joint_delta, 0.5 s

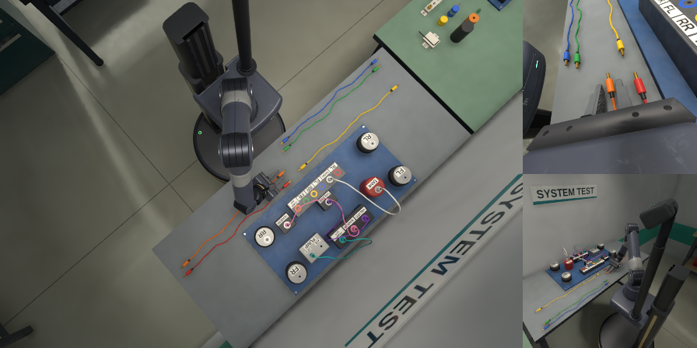R joints 38 53 98 42 75 23, 384 -70 15, 1 82 -57, 100 -1 0, 23. Torso joints 500. Base. Camera 466 -250 1370, -10 10 -99, 68 73 0

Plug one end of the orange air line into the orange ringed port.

R498499501498495498477 B500500500
